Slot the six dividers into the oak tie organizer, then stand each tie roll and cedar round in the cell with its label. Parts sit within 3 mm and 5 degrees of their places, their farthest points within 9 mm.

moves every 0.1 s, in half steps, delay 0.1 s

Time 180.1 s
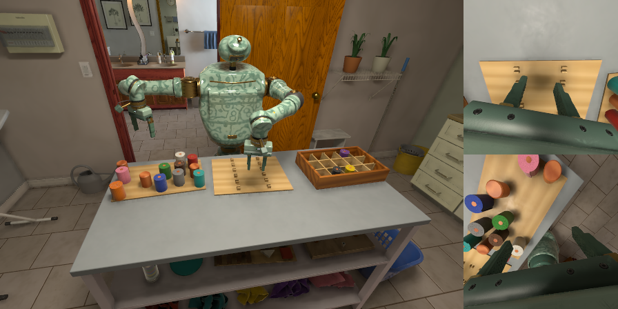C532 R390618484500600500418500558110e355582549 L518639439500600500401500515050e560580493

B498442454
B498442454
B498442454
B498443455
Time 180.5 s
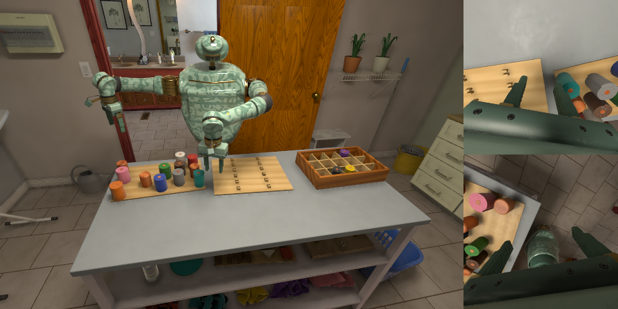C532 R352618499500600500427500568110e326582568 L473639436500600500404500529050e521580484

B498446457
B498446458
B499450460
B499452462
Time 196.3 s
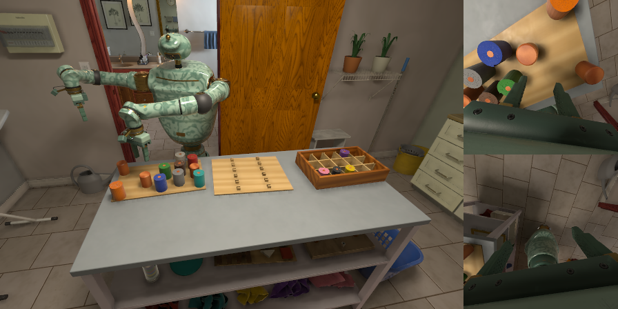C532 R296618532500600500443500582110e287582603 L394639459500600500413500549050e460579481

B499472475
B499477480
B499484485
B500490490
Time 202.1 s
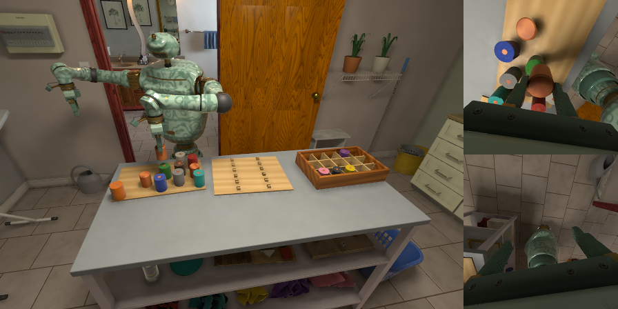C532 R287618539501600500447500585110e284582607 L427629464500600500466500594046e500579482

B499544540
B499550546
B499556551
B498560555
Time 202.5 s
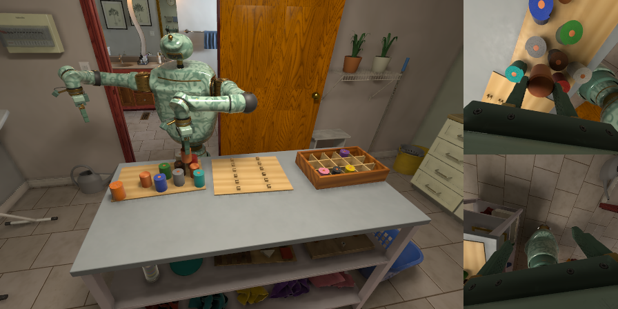C532 R314618517500600500436500577110e304582583 L462629460500600500455500589046e534579488

B498564558
B498566560
B498567562
B497566561
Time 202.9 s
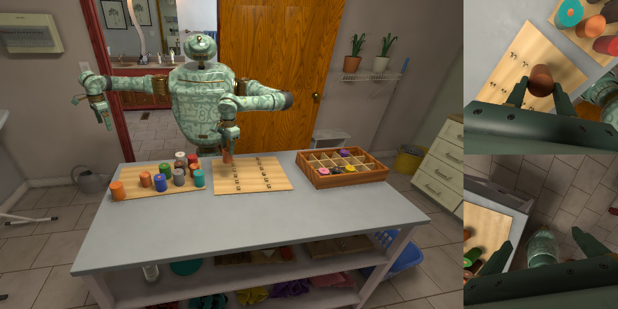C532 R356618493500600500424500565110e334582555 L512630462500600500440500580046e578579503

B498566560
B498563557
B498559554
B498554550
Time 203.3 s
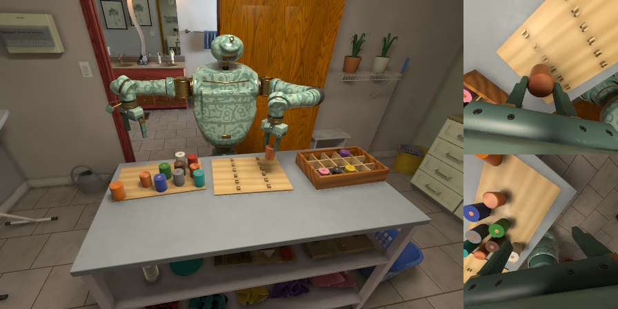C532 R402618476500600500414500551110e369582534 L561630473500600500427500568046e618579525

B499548545
B500542538
B500535532
B500527525
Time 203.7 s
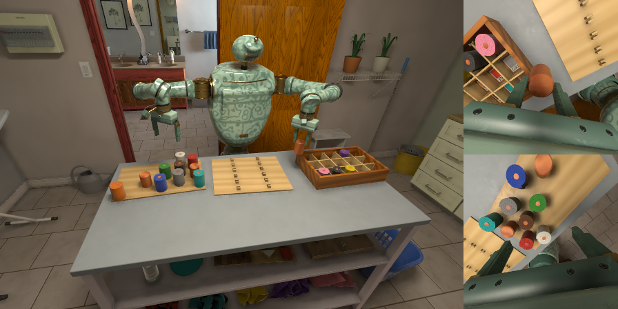C532 R436618470500600500408500539110e394582523 L594630487500600500419500559046e643579543

B500518517
B500510509
hold
hold
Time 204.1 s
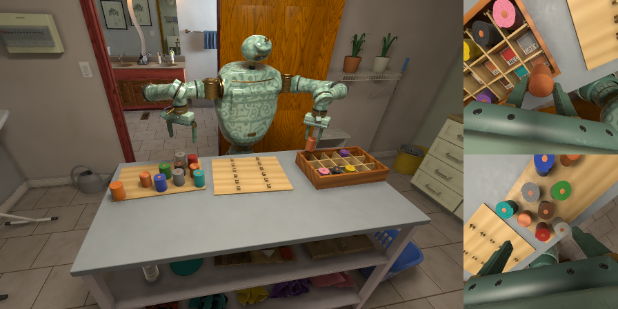C532 R448618468500600500406500535110e401582521 L605630492500600500416500555046e649579549

hold
hold
hold
L503514499
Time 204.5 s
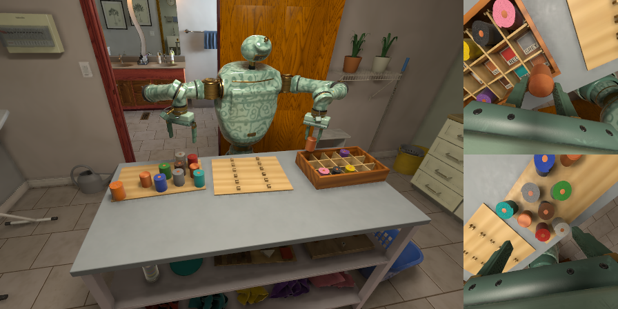C532 R447618468500600500406500535110e401582521 L605630492500600500416500555046e649579549

L504530497
L504546497
L503556499500502500500
L500562500
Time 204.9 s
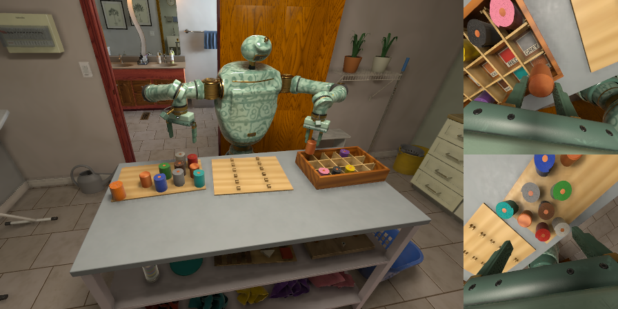C532 R447618468500600500406500535110e401582521 L605637491500600500416500555046e649585549

L499562502
L500554500
L502546501
L501536503
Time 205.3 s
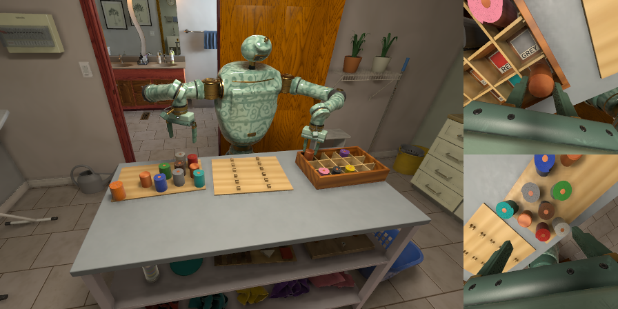C532 R447618468500600500406500535110e401582521 L605650491500600500417500556046e649592549

L499526502
L500512500
hold
hold
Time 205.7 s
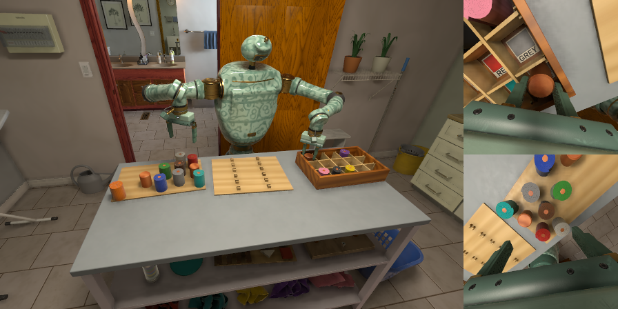C532 R447618468500600500406500535110e401582521 L605654492500600500417500556046e649594549

L499502502500500500510
L499502502500500500505
L499500502
hold
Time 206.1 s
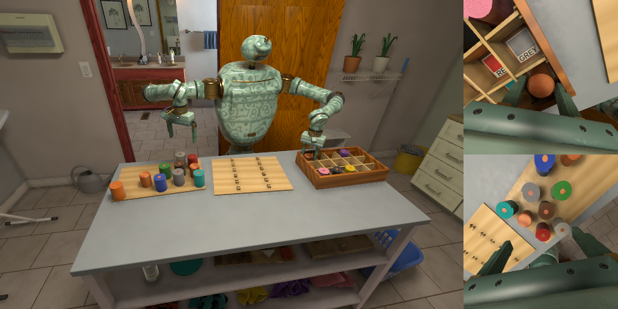C532 R447618468500600500406500535110e401582521 L605655492500600500417500556051e649595549

L500486500
L500464500
L501448494500494500500
L504444484500486500500
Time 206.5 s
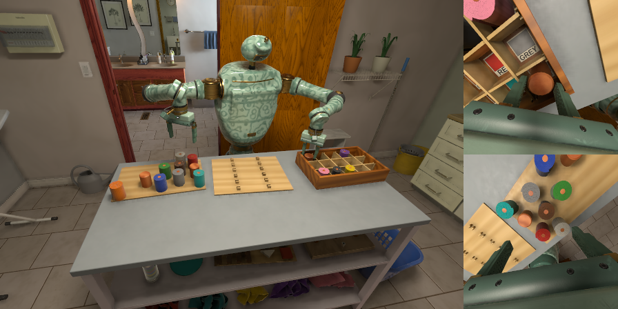C532 R447618468500600500406500535110e401582521 L605650491500600500417500555051e649591549

L503452477500478500500
L504466475501470498500
L505478473500462500500
L506484471500462500500
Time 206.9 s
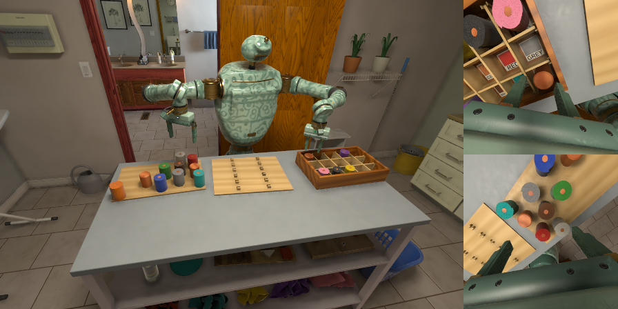C532 R447618468500600500406500535110e401582521 L606641486501600501408500539051e647585545

L507490470500462500500
L507494470500462500500
L506496467500462500500
L506498467498462499500
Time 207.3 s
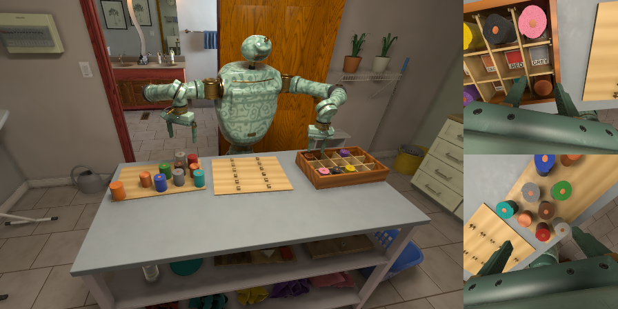C532 R447618468500600500406500535110e401582521 L608639480500600501401500511051e643582541

L507500465498468499500
L508498463500480500500
L504498471500490500500
L503498486
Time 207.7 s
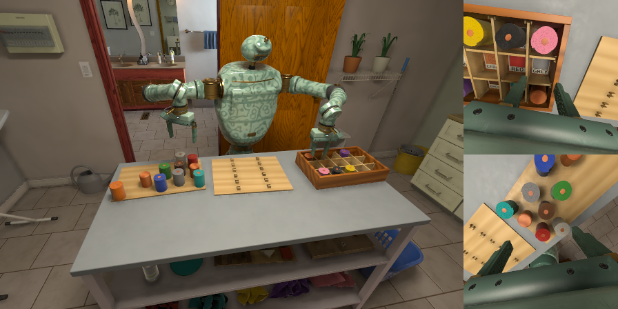C532 R447618468500600500406500535110e401582521 L609639472500600501400500491051e639582537

hold
hold
L500500500
hold
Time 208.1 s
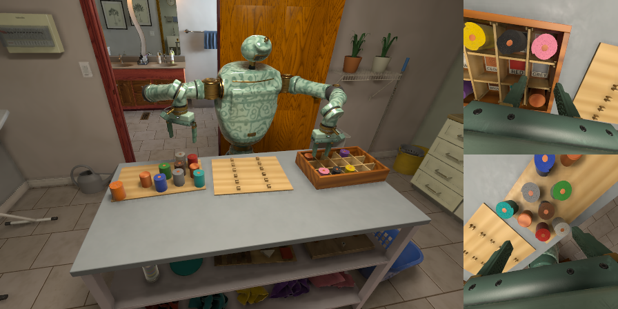C532 R447618468500600500406500535110e401582521 L609639471500600501400500491051e638582537

hold
B500498499
B500494495
B500488488
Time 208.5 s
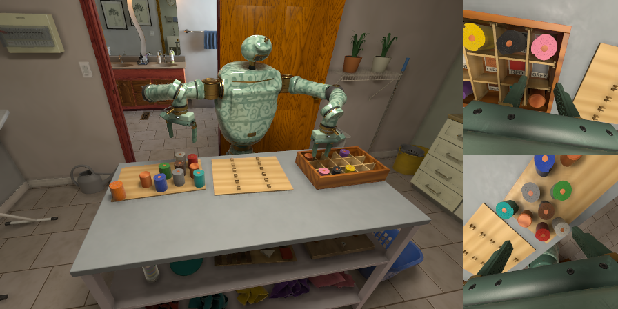C532 R447618468500600500406500535110e400582521 L609639471500600501400500491051e637582536

B499481482
B499474476
B499468471
B499462465
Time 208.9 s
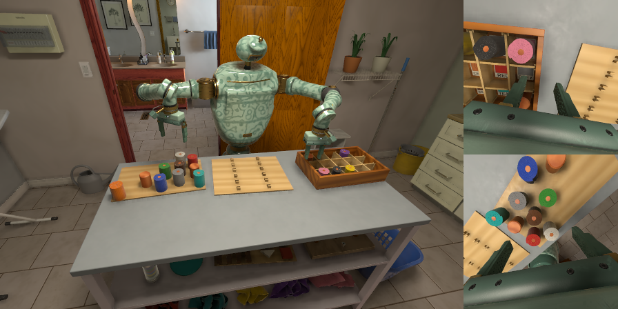C532 R431618470500600500409500541110e385582527 L593639463500600501400500497051e623582525

B498457461
B498453457
B498450454
B497445450
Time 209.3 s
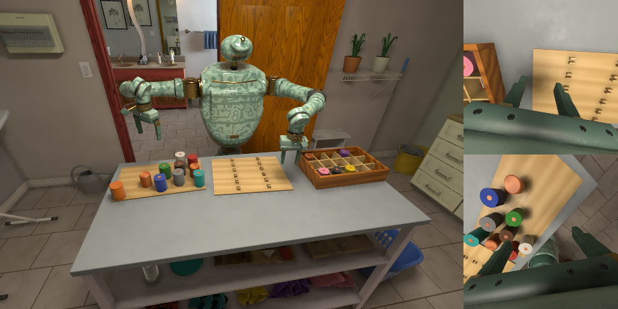C532 R399618477500600500414500552110e359582539 L558639450500600501400500509051e594582507

B497444449
B497442446
B497441446
B496441446
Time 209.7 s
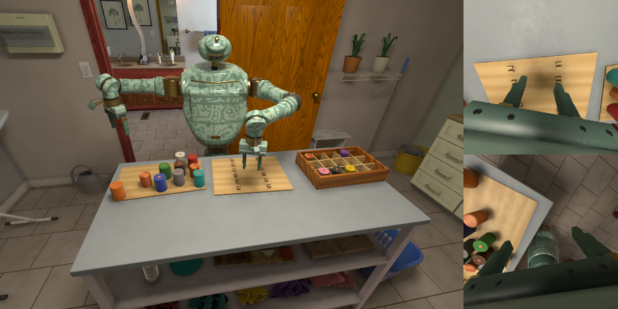C532 R359618491500600500423500564110e329582559 L512639440501600501403500524051e557582491

B496442447
B497444448
B498447451
B498450454
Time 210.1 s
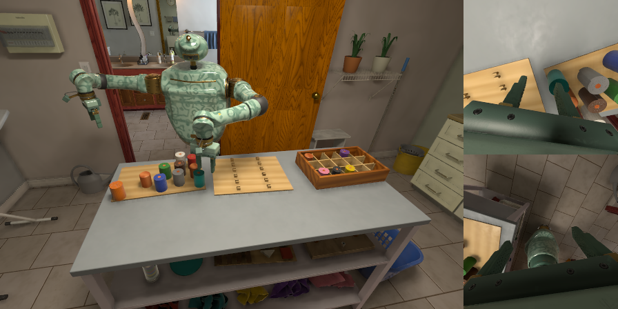C532 R321618512500600500434500575110e303582583 L465639438501600501408501539051e517582481

B498453457
B498457461
B498463466
B499469471
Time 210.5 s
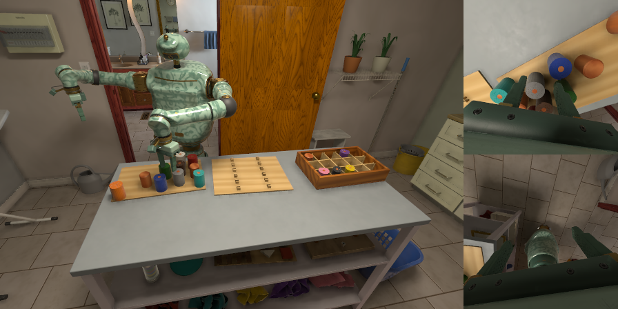C532 R293618532500600500444500583110e285582604 L427639441501600501413501550051e486582477

B499475477
B499481483
B500488489
hold
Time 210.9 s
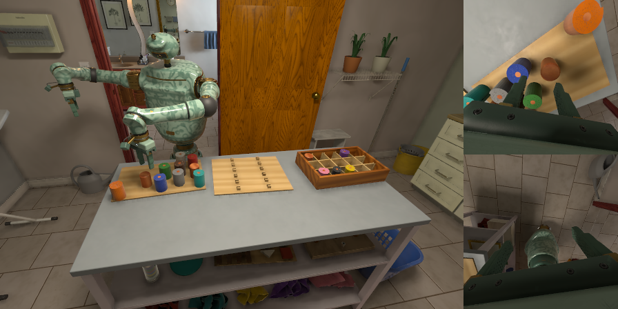C532 R281618544500600500449500586110e278582614 L408639444501600500417501555051e472582477

hold
hold
hold
hold
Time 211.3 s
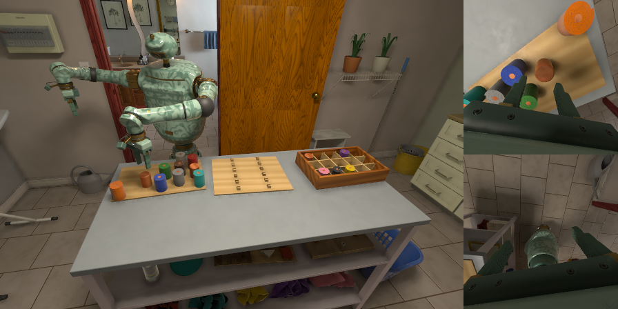C532 R280618544500600500450500586110e278582614 L408639444501600501417500556051e472582477

hold
hold
L495510503500500500507
L489520506
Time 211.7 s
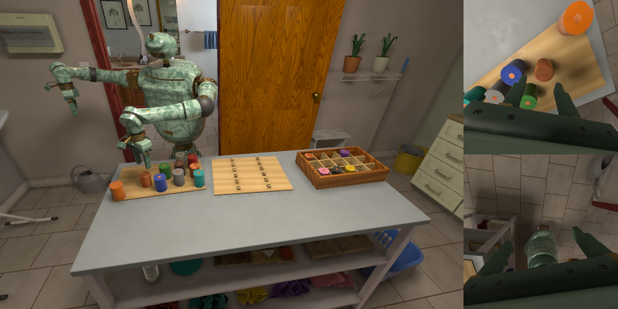C532 R280618544500600500450500586110e278582614 L407639444501600500417500556051e471582477

L491526506
L496524503
L500514500
hold
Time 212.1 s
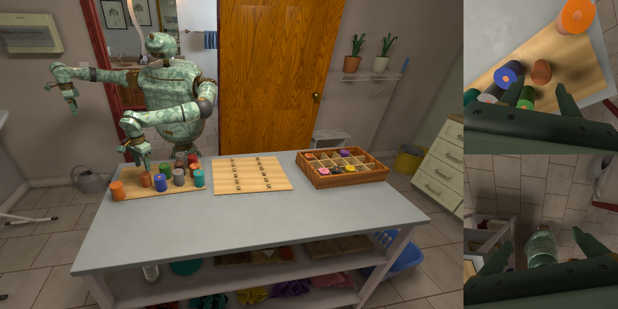C532 R280618544500600500450500586110e278582614 L406645445501600501417500556058e470585477

L500500502
hold
L502502502
L500510500498500502500
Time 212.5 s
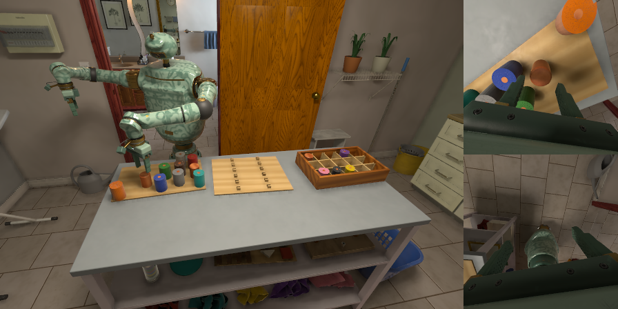C532 R280618544500600500450500586110e278582614 L406645445501600501417500556058e470585477

L500522500
L500530502
L500532502
L500530502
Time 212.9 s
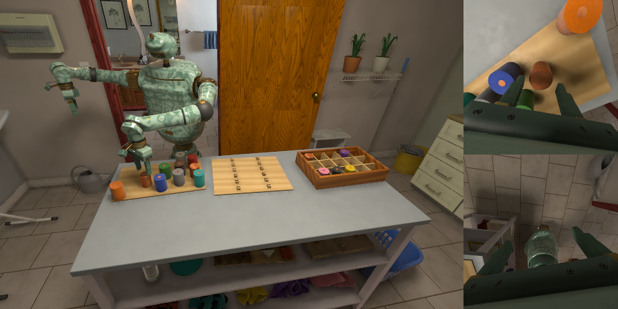C532 R280618544500600500450500586110e278582614 L406650445500600500417500556058e471589477

L500524500
L500514500
L500504500
hold
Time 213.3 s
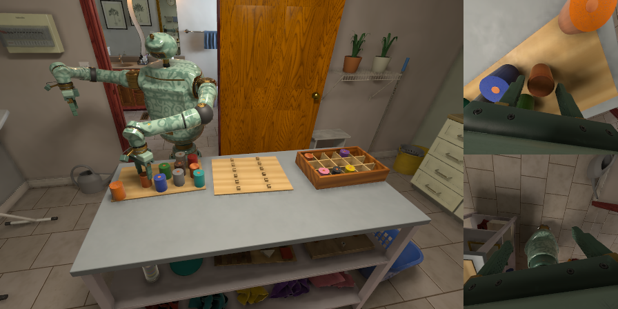C532 R280618544500600500450500586110e278582614 L406655445500600500417500556058e470591477

hold
L500498502500500500483
hold
hold
hold
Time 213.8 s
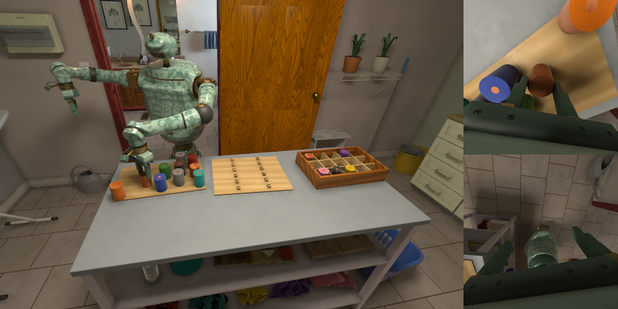C532 R280618544500600500450500586110e278582614 L406655445500600500417500556046e470591477

L500486500
L500464500
L502436500
L506414499
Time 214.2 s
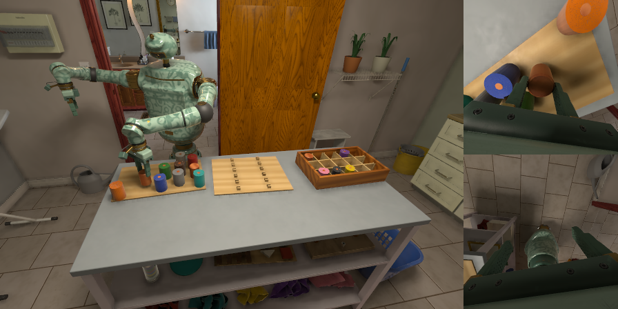C532 R280618544500600500450500586110e278582614 L406648445500600500417500556046e471587477

L509410494500508500500
L516432489500522500500
L523454483502532500500
L526472478502536500500
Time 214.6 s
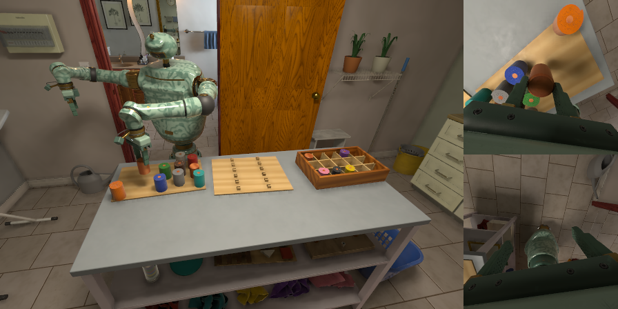C532 R280618544500600500450500586110e278582614 L409633443500600500425499566046e473579477

L528482478500538500500
L528490478498538498500
L530494478498540498500
L530496478500538500500
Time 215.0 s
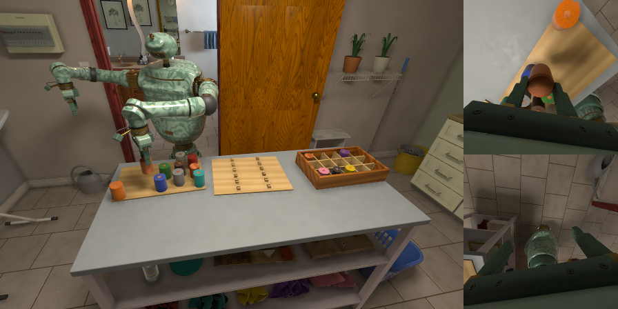C532 R280618544500600500450500586110e278582614 L415630438500600500447500585046e475580477

L532498475500538500500
L531498473500538500500
L534500475500534498500
L534498475500524498500
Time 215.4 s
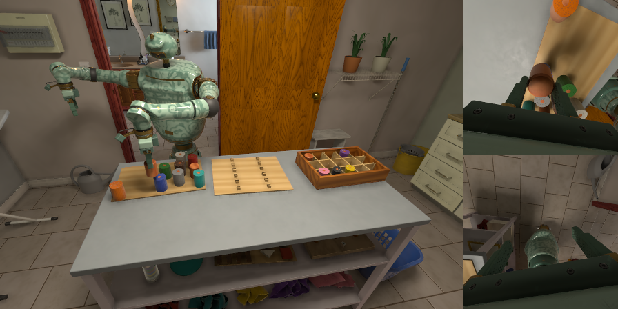C532 R280618544500600500450500586110e278582614 L422630432500600501473499596046e477583477

L527498480500514500500
L513498491
hold
hold
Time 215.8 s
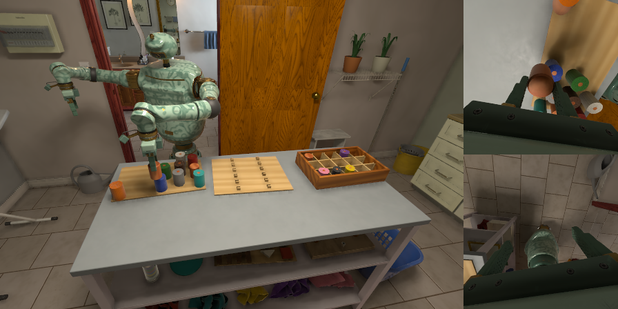C532 R280618544500600500450500586110e278582614 L425630429500600501479499598046e478583478

L500500500
hold
B500502502
L500498502 B500508508
B500517517
